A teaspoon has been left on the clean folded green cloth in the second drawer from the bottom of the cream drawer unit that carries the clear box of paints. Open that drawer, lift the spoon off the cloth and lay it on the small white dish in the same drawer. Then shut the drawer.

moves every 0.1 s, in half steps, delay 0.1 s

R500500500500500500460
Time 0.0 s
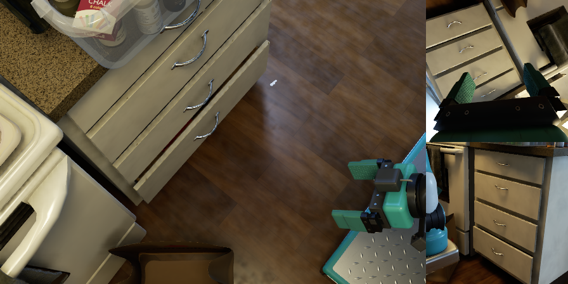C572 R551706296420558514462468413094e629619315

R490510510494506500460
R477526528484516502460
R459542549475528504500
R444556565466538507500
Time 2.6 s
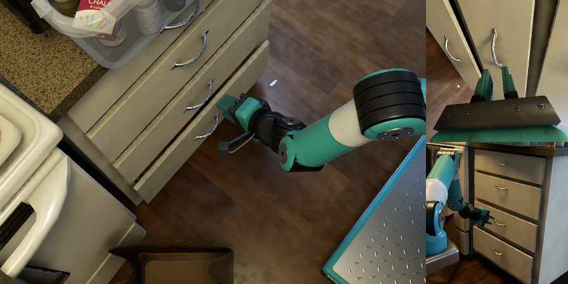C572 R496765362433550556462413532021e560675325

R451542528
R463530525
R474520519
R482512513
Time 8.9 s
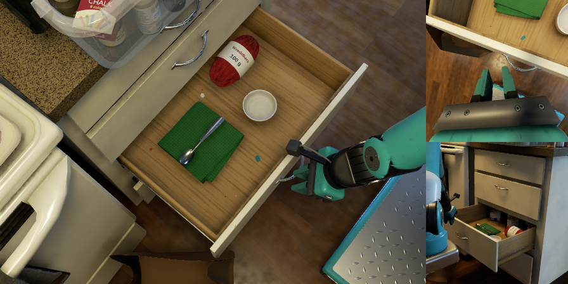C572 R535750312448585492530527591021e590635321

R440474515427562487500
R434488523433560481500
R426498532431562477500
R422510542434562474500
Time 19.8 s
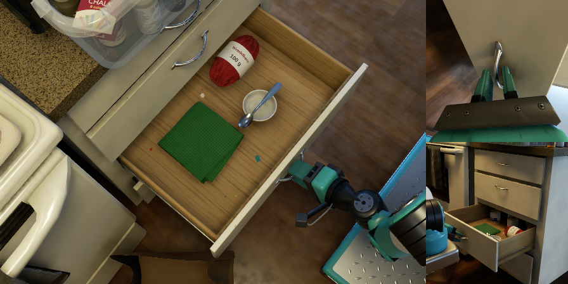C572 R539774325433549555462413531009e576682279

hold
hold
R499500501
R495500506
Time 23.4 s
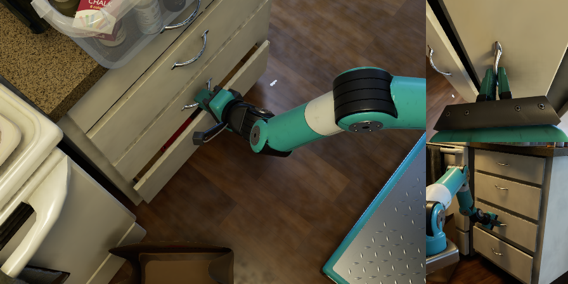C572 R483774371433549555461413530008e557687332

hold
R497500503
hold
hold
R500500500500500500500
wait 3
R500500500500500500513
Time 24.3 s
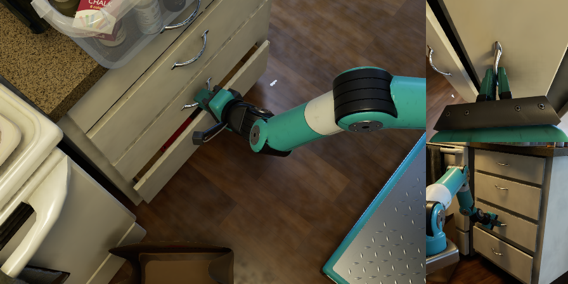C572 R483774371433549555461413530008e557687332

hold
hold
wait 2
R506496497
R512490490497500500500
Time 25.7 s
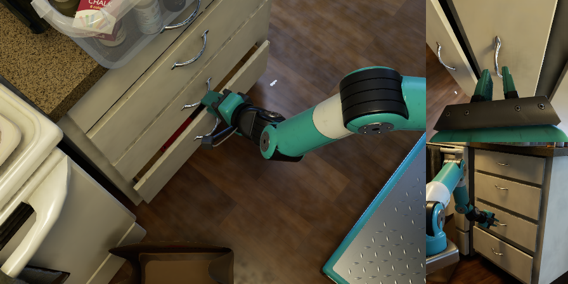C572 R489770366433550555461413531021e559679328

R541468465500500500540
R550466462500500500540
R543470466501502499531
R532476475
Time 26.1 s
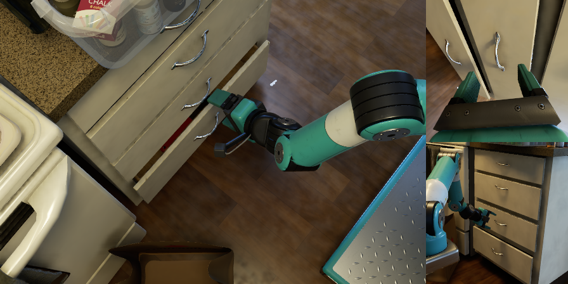C572 R499762358433550555461413531094e563670321

R517486485500500500500
R506496497
hold
hold
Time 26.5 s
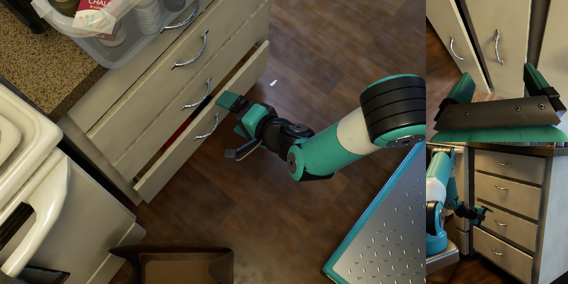C572 R502761356433550555461413531094e564668319

hold
hold
hold
hold
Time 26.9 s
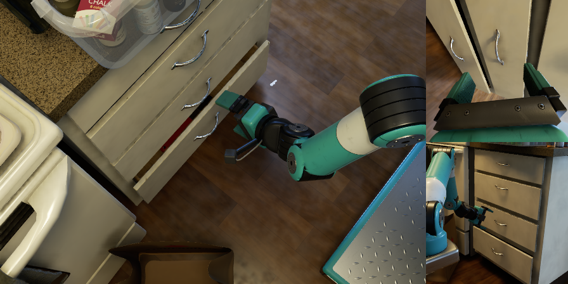C572 R502761356433550555461413531094e564668319

hold
hold
hold
hold
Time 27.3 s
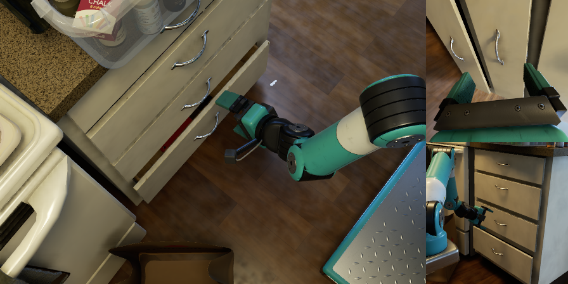C572 R502761356433550555461413531094e564669319

done
